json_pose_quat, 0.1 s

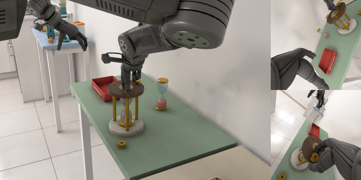R 406 -126 172, -2 -2 -100, 62 78 -2, 35, tips 13 16 104, 20 63 106, 5 63 105, -9 34 55, -19 34 48. L 432 210 229, 20 24 -95, -77 64 0, 81, tips 13 11 103, 20 -89 104, 5 -89 105, -8 -34 56, -18 -32 50. Base. Camera -127 -685 533, 65 63 -42, 70 -71 1
{"right": {"position": [0.406, -0.126, 0.172], "rotation": [0.006, -0.328, -0.944, 0.011], "gripper": 0.035, "thumb": [0.013, 0.016, 0.104], "index": [0.020, 0.063, 0.106], "middle": [0.005, 0.063, 0.105], "ring": [-0.009, 0.034, 0.055], "little": [-0.019, 0.034, 0.048]}, "left": {"position": [0.432, 0.210, 0.229], "rotation": [0.142, -0.418, 0.895, 0.066], "gripper": 0.081, "thumb": [0.013, 0.011, 0.103], "index": [0.020, -0.089, 0.104], "middle": [0.005, -0.089, 0.105], "ring": [-0.008, -0.034, 0.056], "little": [-0.018, -0.032, 0.050]}, "base": [0.000, 0.000, 0.000]}

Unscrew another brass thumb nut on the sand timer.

{"right": {"position": [0.408, -0.126, 0.173], "rotation": [0.000, -0.577, -0.817, 0.001], "thumb": [0.013, 0.015, 0.104], "index": [0.020, 0.064, 0.105], "little": [-0.018, 0.034, 0.049]}, "left": {"position": [0.431, 0.210, 0.229], "thumb": [0.013, 0.010, 0.103], "index": [0.019, -0.089, 0.104], "ring": [-0.008, -0.034, 0.055], "little": [-0.017, -0.032, 0.050]}}
